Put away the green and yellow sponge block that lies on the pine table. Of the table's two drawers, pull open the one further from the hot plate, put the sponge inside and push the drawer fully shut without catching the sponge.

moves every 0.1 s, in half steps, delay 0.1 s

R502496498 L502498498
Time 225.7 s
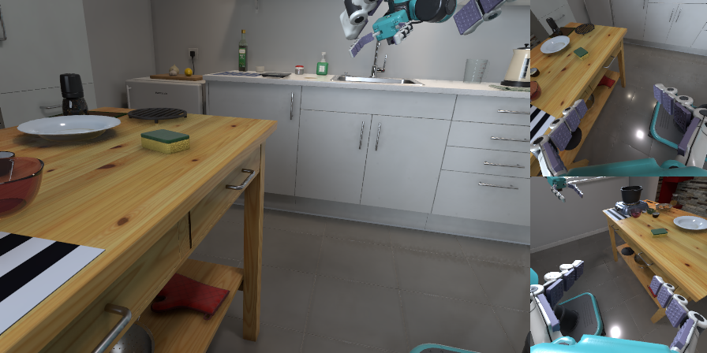C520 R572496491447544428431528567116e644398480 L536493340479559578595493530116e615390327

R502500498 L502500498
R502506500e498512502 L502506500e498512500
R502518500e498524502 L502518500e498522500
R502530500e498536502 L502530500e498536500
R502542498e498548502 L502542500e498546500
R502554498e497558504 L502554498e496556499
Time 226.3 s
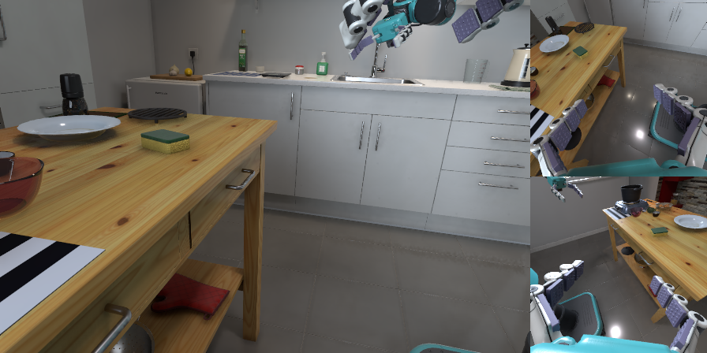C520 R572499491447545428431528567116e644401480 L536496340479559578595493530116e615393327

R502564498e494566507 L502564498e491564496
R502568500e494568509 L502568498e491566496
R502564500e494566507 L502564498e493564496
R502560500e497562504 L502560500e494562499
R502556498e498560502 L502556498e496560499
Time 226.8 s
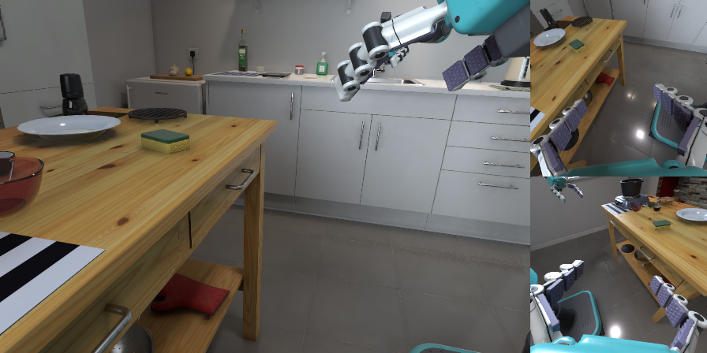C520 R572511491447544428431528567116e644412481 L536508340479559578595493530116e614404326

R502556498e498560502 L502556500e496560499
R502554498e498560500 L502554498e498560500
R502556500e498560500 L502556500e498560500
R502554500e498558500 L502554498e498558500
R502552500e498556502 L502552498e498556500
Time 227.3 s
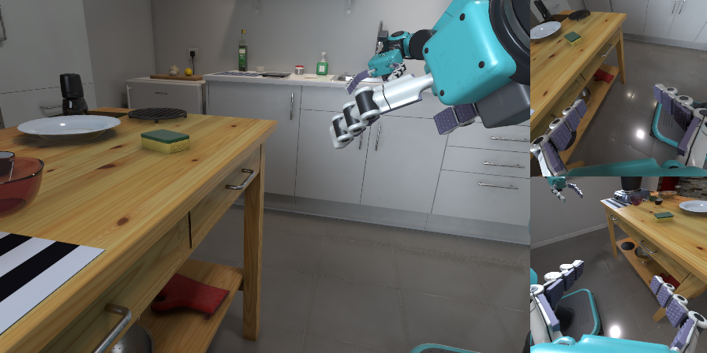C520 R572524491447544428431528567116e643426481 L536521340479559578595493530116e614418326

R502550498e498556500 L500550498e498556500
R502552498e498558500 L500552500e498558500
R502554498e498560500 L502554500e498560500
R502556500e498562502 L502556500e498562500
R502560500e498564502 L502560500e498562500
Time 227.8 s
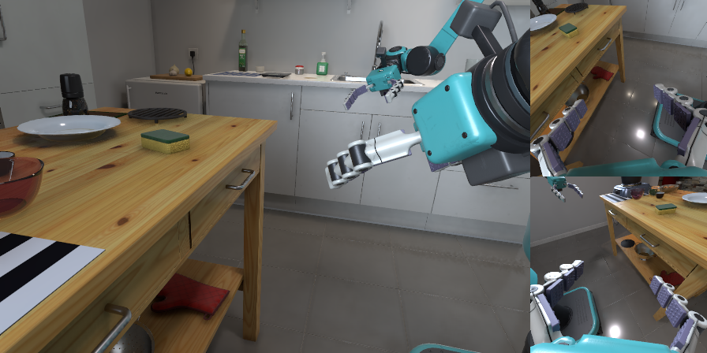C520 R572535491447544428431528567116e644437481 L536532340479559578595493530116e614429326

R502558500e497562504 L502558498e496562499
R500558500e498562502 L502558498e496560499
R500552498e498558500 L502552498e498558500
R502552498e498558500 L502552498e500558500
R502554498e500558500 L502554500e500560500
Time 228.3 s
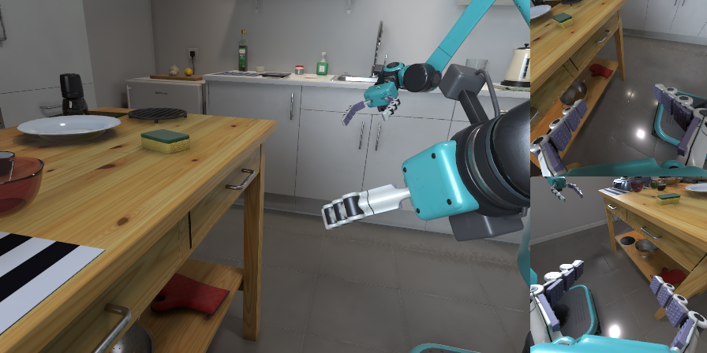C520 R572545491447544428431528567116e643447482 L536542340479559578595493530116e614438326

R502554500e498560500 L502554500e498560500
R502550500e500558498 L500550500e502558502
R502540500e503550495 L500540500e505552503
R502528498e503538495 L502528498e504538503
L502516498
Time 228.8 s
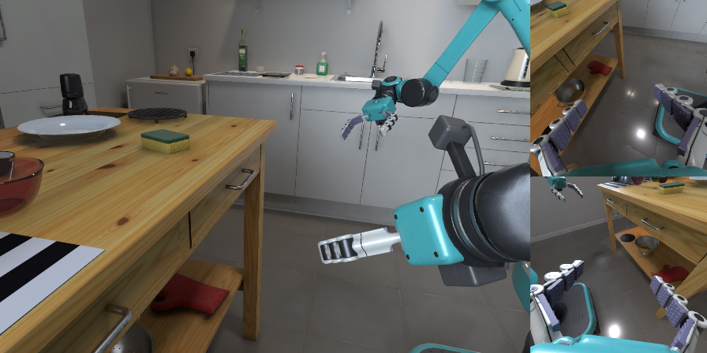C520 R572556491447544428431528567116e644457481 L536553340479559578595493530116e614449326

hold
hold
hold
hold
hold
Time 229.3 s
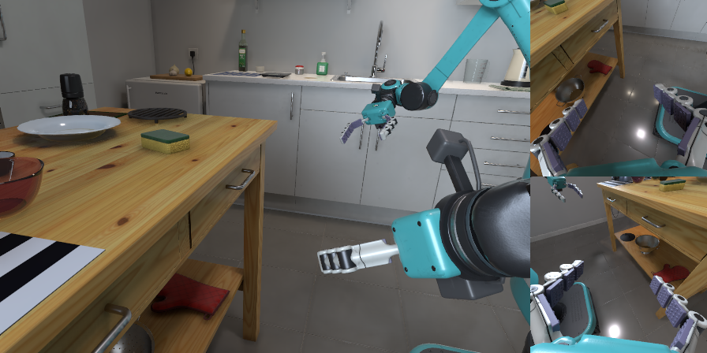C520 R572558491447544428431528567116e644460480 L536555340479559578595493530116e615452327

R491500492506500501497 L491494514500498500500
R479502485513500505490 L477490530500494502500
R463504472525500507500 L456484556500488502500
R446506462534500511492 L437480577500482502496
R434506452544500513500 L423476596500478502500
R423508445552500515491 L415472607500476502494
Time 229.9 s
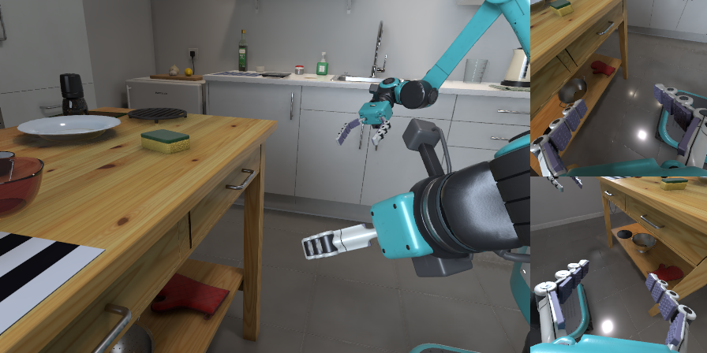C520 R568559488446550432431519570098e644457476 L530554347476559577593493535116e615451330

R418508440556500516500 L410472612499476504500
R416508440558500518491 L410470612499476504500
R416506440558500518500 L409470614499476504500
R414506440558500518491 L409470614499474504497
R414506440558500518500 L407470614499474504500
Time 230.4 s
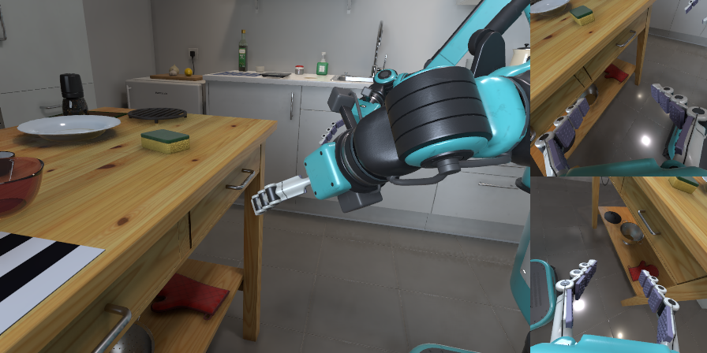C520 R552561477440565453430486570081e643451462 L513549367464560571587495549110e614450339

R414506440558500518491 L407470614499474504500
R414506440556500518500 L407468614499474504500
R414506440556500518492 L409468614499474504496
R414504440556500518500 L409470614501474506500
R412504439558498518491 L409470614501474506500
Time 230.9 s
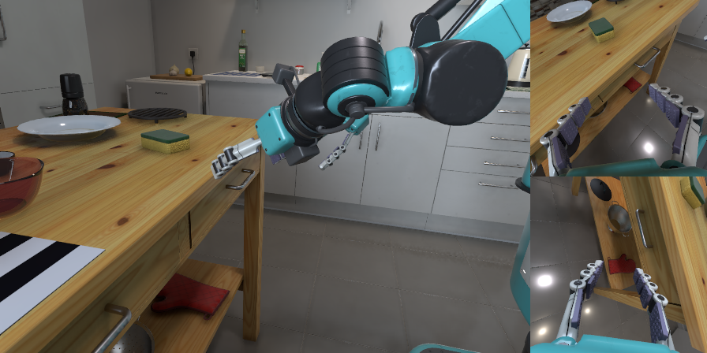C520 R535563465433571478433454558055e641449450 L494544389452560563578496563103e612451348

R413504437558498518500 L407470614501476506500
R413504437558498518492 L409468616499476504496
R415502438556498518500 L409470616499476504500
R418502440552498517496 L412470612499476504500
R429500447546498516500 L420472602499478504500
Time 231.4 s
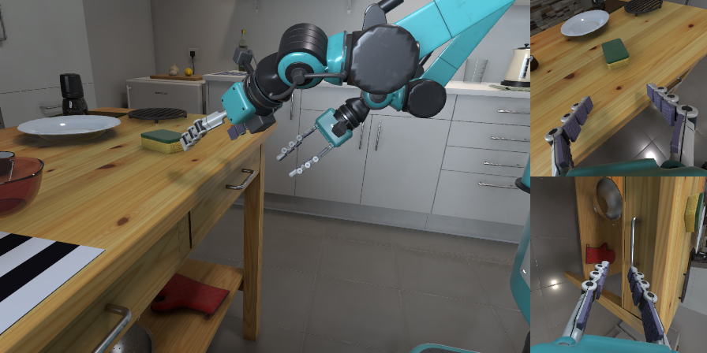C520 R518565454425566504439429535038e632452441 L476539411441560554567498574099e606455358

R442500455538500514500 L431474588499480504500
R460498467529500510500 L450480563501484504500
R474498478519500508500 L467484542
hold
R495496495505500503497
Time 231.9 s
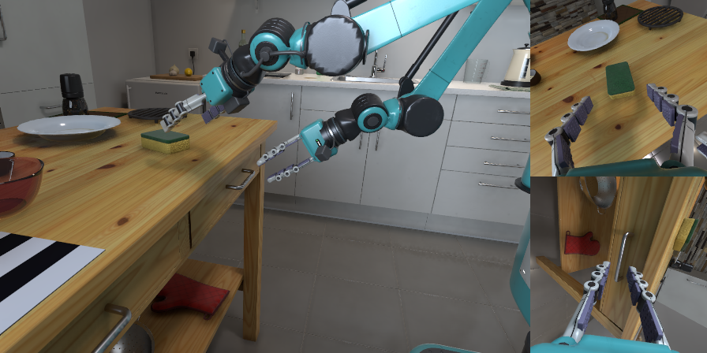C520 R507566445420557519445418516034e623457434 L463535427434559546557500582099e599461366

R498496498502500500500 L499496504
hold
hold
hold
hold
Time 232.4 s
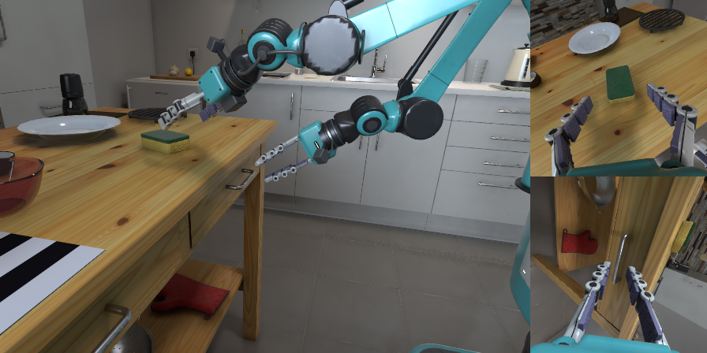C520 R506566445420556521446417514031e622458433 L462535428433558546557500582099e599461367

hold
hold
hold
R504496501 L502494498
R504494501
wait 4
R489506502 L490506508
R478516506 L478520518498500500500
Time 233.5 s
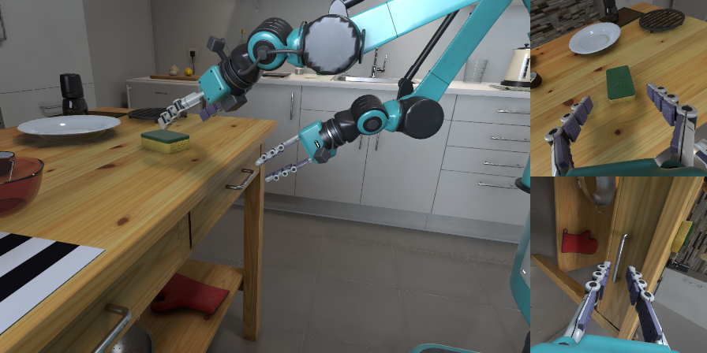C520 R506566445420556521446417514031e622458433 L462535428433558546557500582099e599461366

R468524508 L463534531
R463528511 L454544537
R463526511 L451546539500498500500
R463524511 L452544535
R468520508 L459536528
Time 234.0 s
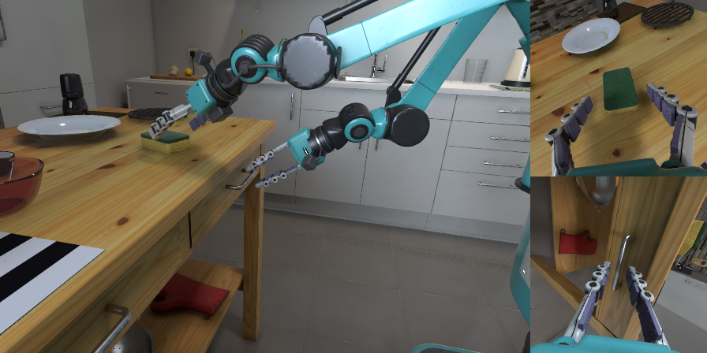C520 R499571447420556521446417514031e615463434 L453543435433559545556500583099e590471371

R474516507 L469526522500500500500
R483510505 L481514514
hold
hold
R500496498500500500469 L502498500500500500460
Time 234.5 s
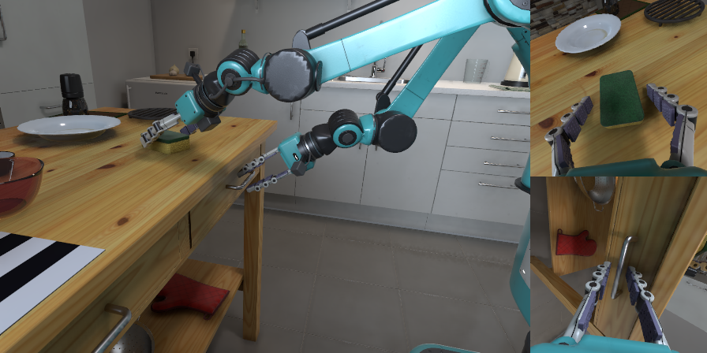C520 R495574448420556521446417514031e612466434 L449547438433559545556500583099e586477373

R502496498 L502496498500500500460
L502496498500500500460
hold
L502496500500500500464
hold
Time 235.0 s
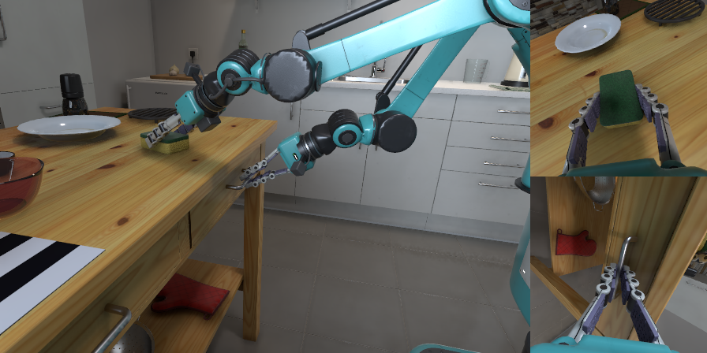C520 R495574448420556521446417514009e612466434 L449547437433559545556500583060e586477373

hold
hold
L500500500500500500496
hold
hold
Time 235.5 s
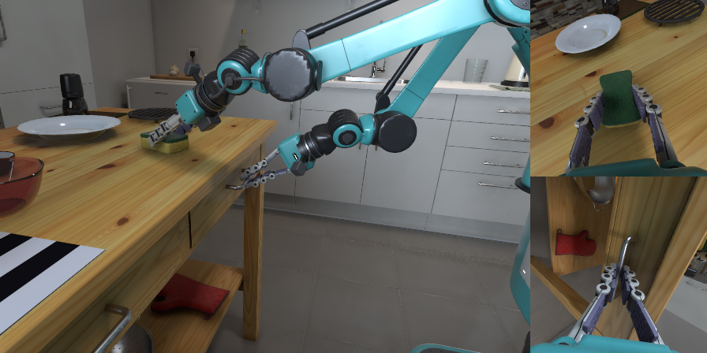C520 R495574448420556521446417513009e612466434 L449547437433559545556500583049e586477373

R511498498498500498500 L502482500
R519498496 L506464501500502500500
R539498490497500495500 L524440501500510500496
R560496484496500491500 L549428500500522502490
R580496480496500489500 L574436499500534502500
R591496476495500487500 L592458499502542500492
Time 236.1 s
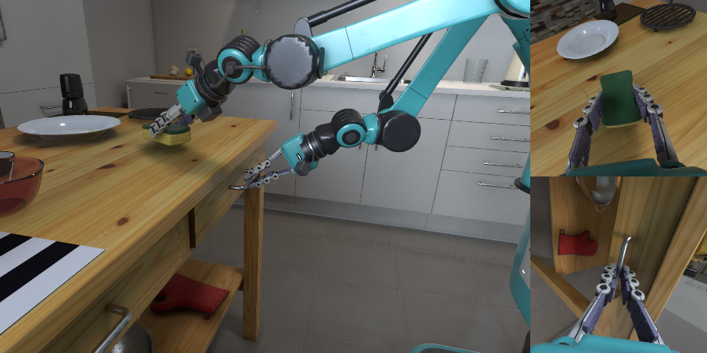C520 R498574447420557520445418514009e614465434 L451540438435560548559500580054e589473372

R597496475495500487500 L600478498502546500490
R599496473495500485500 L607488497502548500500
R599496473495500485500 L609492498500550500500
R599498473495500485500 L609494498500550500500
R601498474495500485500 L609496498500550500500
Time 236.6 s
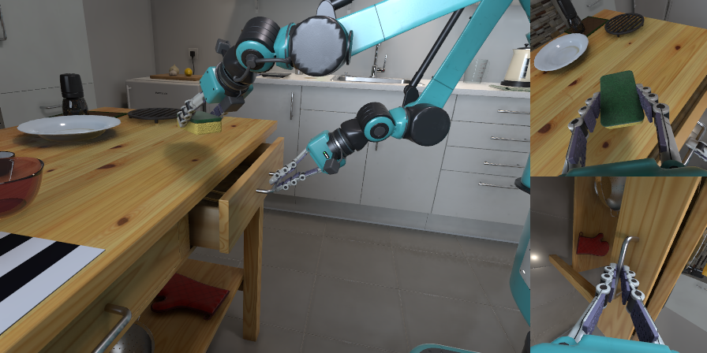C520 R515574443425564519438423515009e622458432 L469536438451559564580500560063e596463366

R601498474495500485500 L611496498500550498500
R601498474495500485500 L611496498500550498500
R601498474495500485500 L609494498500550498500
R599498473495500485500 L607496497500550498500
R597498475495500485500 L603496497500548500500
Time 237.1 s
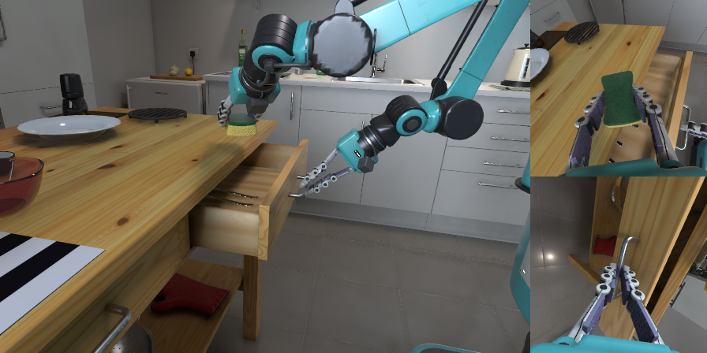C520 R532573438431570518432429517009e631452431 L490535437475559577595500531049e601459362

R586498479495500487500 L589496496500542500500
R571498482496500489500 L570496496500534500500
R554498487496500491500 L547498498500522498500
R537498491 L529498500500514498500
L516498499
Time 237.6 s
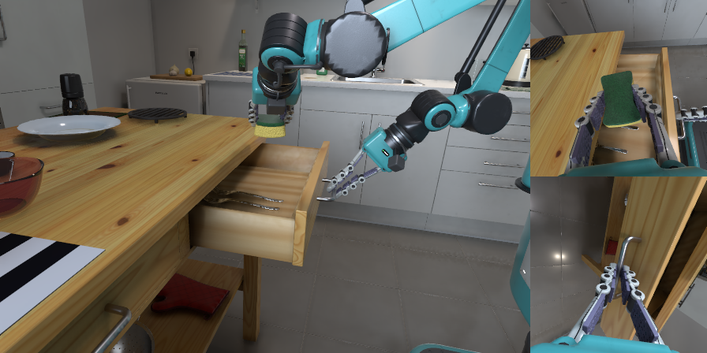C520 R547573434436575516427434518009e640448430 L506535437495559581600500506049e603457361

hold
hold
R511500498
hold
L502496500
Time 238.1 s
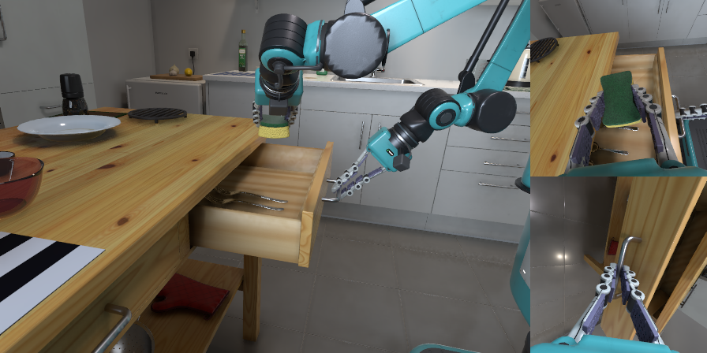C520 R549573434437576516426435518009e641447430 L508535437498559581600500503049e603457361

hold
L504498503
L507508514500506500500
L514522529500510500500
L526542552500518500500
L536562573500524502500
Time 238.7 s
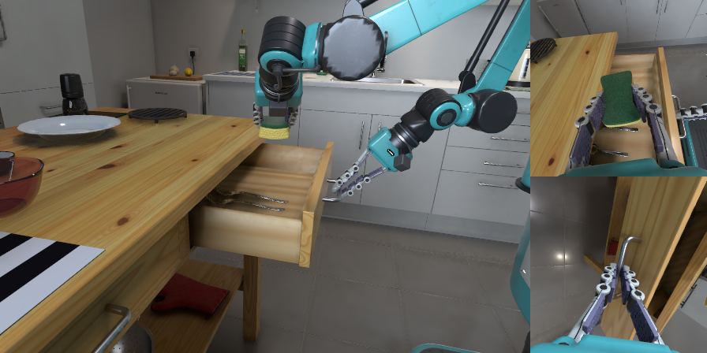C520 R549573434437576516426435518009e641447430 L508537438500559581600500501049e602458362

L540578586500528502500
L541590588500528502500
L538600585500526500500
L533608576500520500500
L525614566
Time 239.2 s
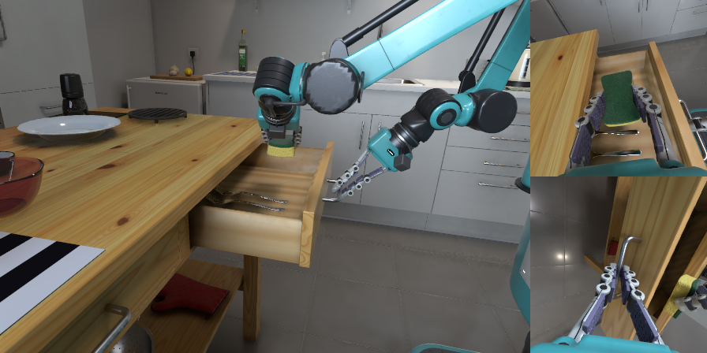C520 R549573434437576516426435518009e641447430 L515552454513559580599500484049e594467370

L519614555
L514600542
L510580529
L507558518
L506544511498500500528
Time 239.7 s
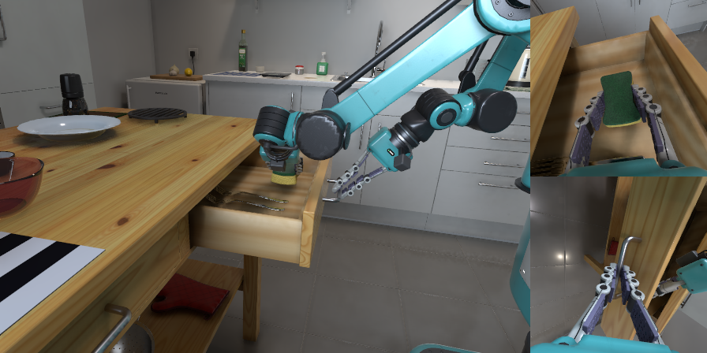C520 R549573434437576516426435518009e641447430 L518573465517559579598500479049e586480378

L505528507
L504514503
hold
hold
hold
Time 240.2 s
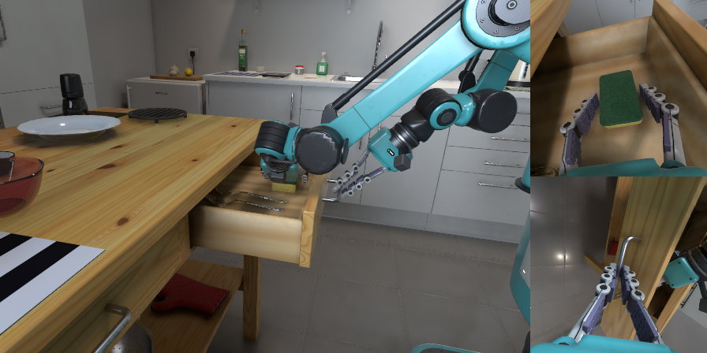C520 R549573434437576516426435518009e641447430 L519579466517559579598500479077e584484380

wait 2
L498470489
L496442479
L494408462
L490388449
L485382432500498502500
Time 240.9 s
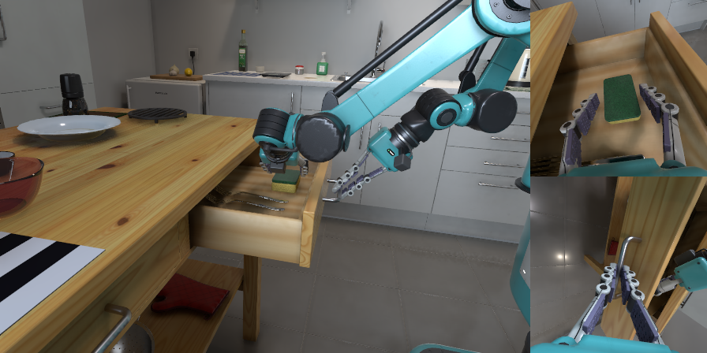C520 R549573434437576516426435518009e641447430 L518571463517559579598500479077e586480378

R504500499 L482384417500496502500
R494500501500502500500 L479396402498492502500
R480500506500502502500 L476408389498490500500
R452500513501502506500 L473418382496490499500
R420500522502502511500 L470426377496490499500
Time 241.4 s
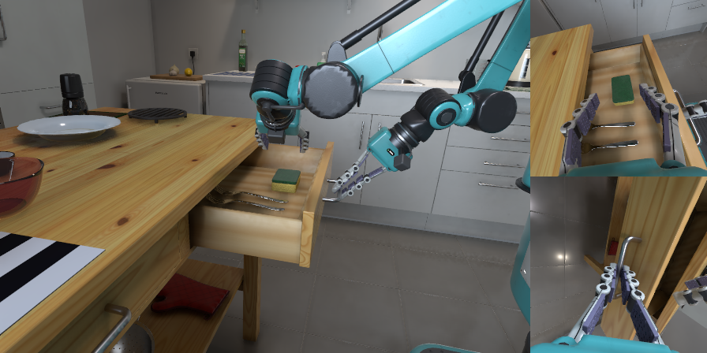C520 R549573434437576516426435518009e641447430 L514550445514561578598500483077e594466368

R394500529505502515500 L469430375496488501500
R379500532504502519500 L469432373496488501500
R373500533506502522500 L471430374496488501500
R370500535506502522500 L472432378496488501500
R370500535506502522500 L475438391496490499500
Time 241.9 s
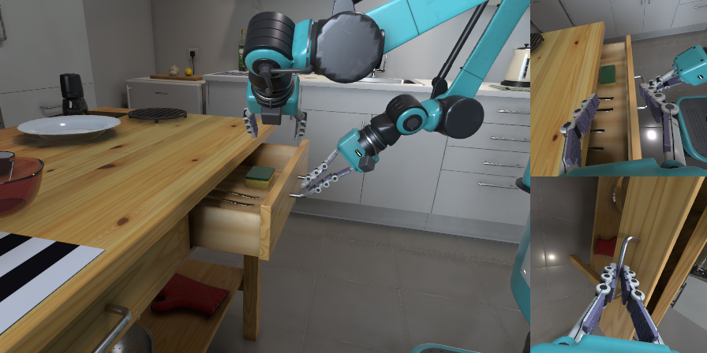C520 R529573439430569517433428517009e631452431 L508537421507563577600500490077e600459357

R372500535504502519500 L478448408496492499500
R375500533504500519500 L485462434498494500500
R383498531504500519500 L490476457
R403498527505500517500 L496486479
R424498521
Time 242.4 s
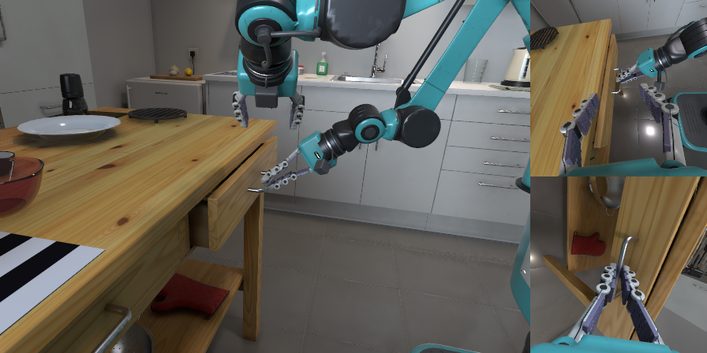C520 R506574445422560519442420515009e618461433 L505529405504564577600500495077e603456351

R446498513502500509500
R461498510
R472498507
R478498506
R483498505
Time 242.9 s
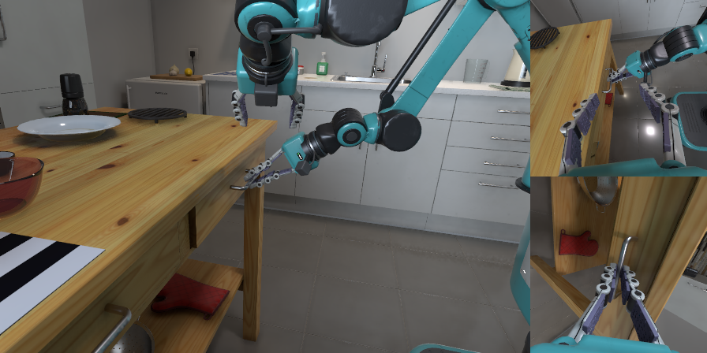C520 R497574447420557520445418514009e613465434 L505528405503564577600500496077e603456350

R485498503
R487498503
R487498503
R487498503
hold
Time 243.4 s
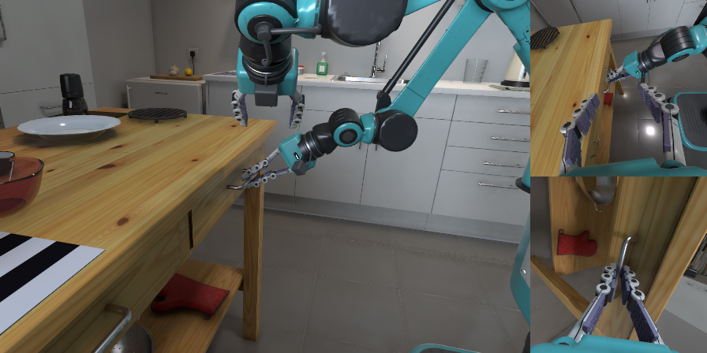C520 R496574447420557520445417513009e612466434 L505528405503564577600500495077e603456351

R489498504
R489498504
R487498503
R485498503
hold
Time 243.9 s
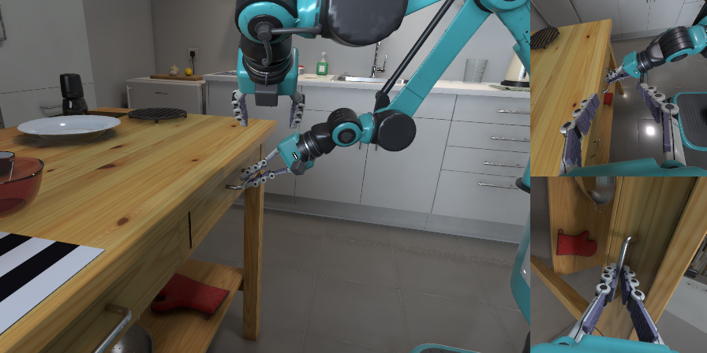C520 R495574448420557520445418513009e612466434 L505528405503564577600500495077e603456351

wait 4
L500500502
hold
hold
hold
L500498500
hold
hold
R493498503
R500498500499500504517
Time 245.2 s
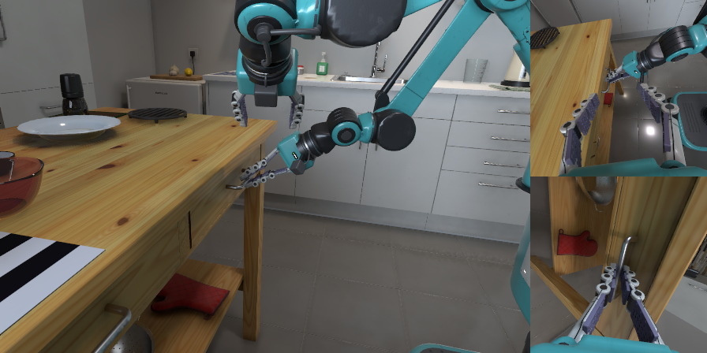C520 R495574448420557520445418514009e612466434 L504529405503564577600500495077e603456351

hold
hold
hold
hold
L504496501
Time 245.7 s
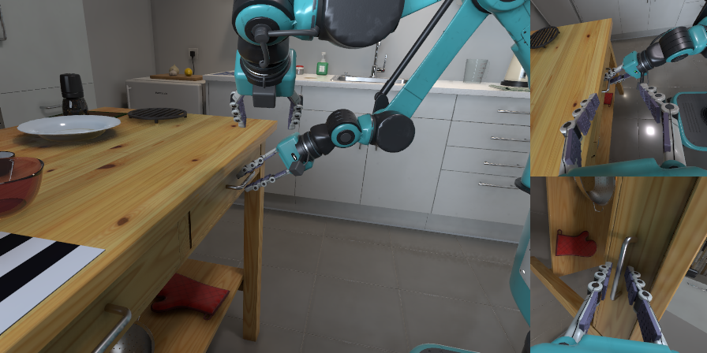C520 R494574448420556520446417514026e612467434 L504529405503564577600500495077e603456351

R506494499 L502496500
R519486496
R537474491500500500503
R560456486500500498500
R578444479499500496524
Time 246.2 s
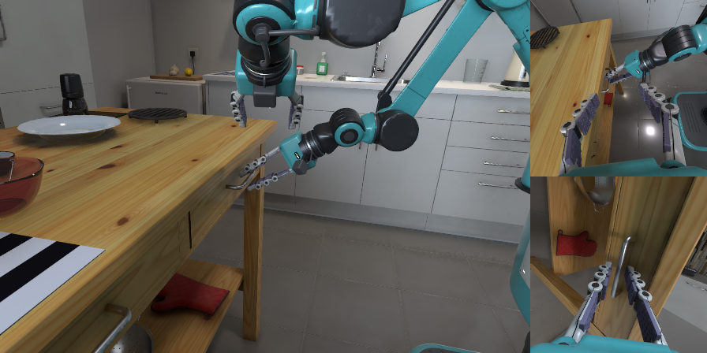C520 R497573447419556520446417514026e614465434 L504529405503564577600500495077e603456351

R593434476497500493500
R597430475498500489525
R595434477497500487500
R584440478497500487509
R566454485
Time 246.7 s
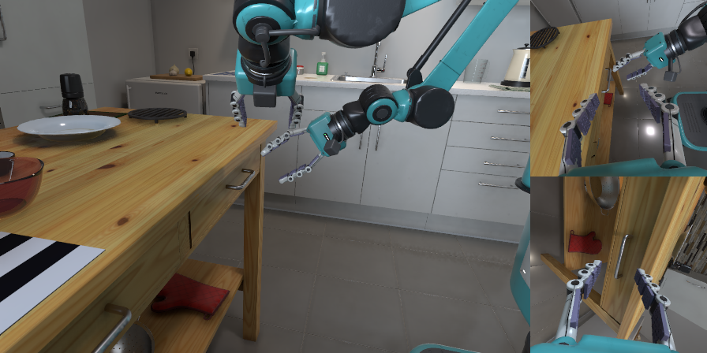C520 R513561443422560519442420515064e630452433 L504529405504564577600500495077e603456351

R547466489497500493500
R527480495
hold
hold
hold
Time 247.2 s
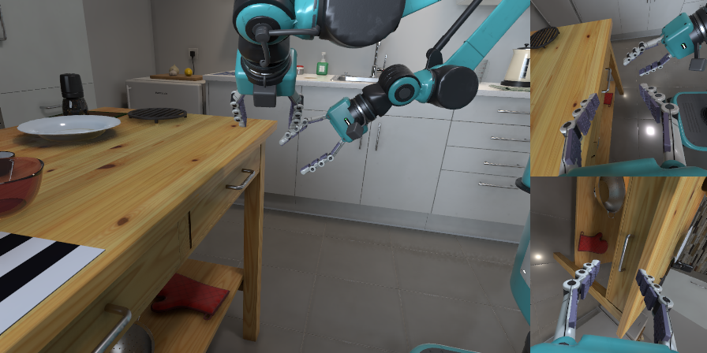C520 R522555441426564518438423516070e642447433 L504529405503564577600500495077e603456351

hold
hold
hold
hold
hold
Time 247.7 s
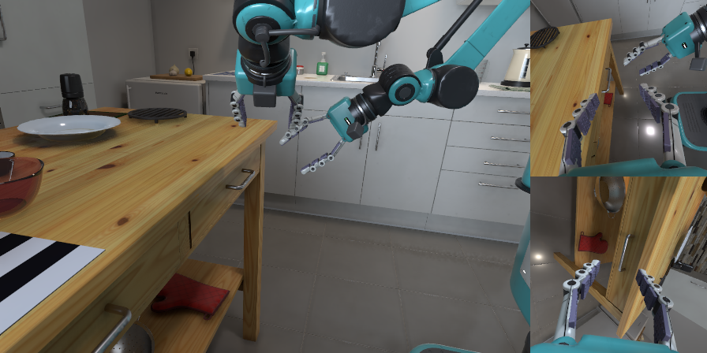C520 R522555441426564518438423516070e642447433 L504529405503564577600500495077e603456351

hold
hold
hold
hold
hold
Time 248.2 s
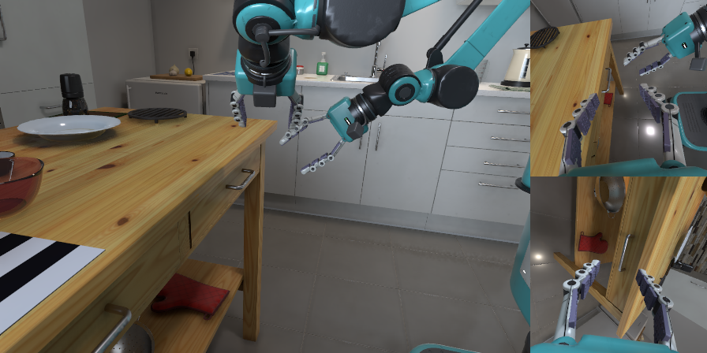C520 R522555441426564518438423516070e642447433 L504529405503564577600500495077e603456351

done
